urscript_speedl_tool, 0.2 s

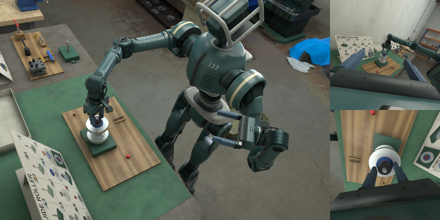R -163 917 774, 0 100 0, -49 0 -87, 46. L 294 672 593, -96 7 26, 25 -6 97, 110. Base. Camera 1095, 11 72 69, 99 -15 0

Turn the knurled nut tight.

speedl(in_tool([-0.004, 0.000, 0.002, 0.00, 0.00, -2.06]), a=5) # right
rq_move(148) # right
speedl(in_tool([0.000, 0.000, 0.000, 0.00, 0.00, 0.00]), a=5) # left
rq_move(0) # left
set_base([0.000, 0.000, 0.00])
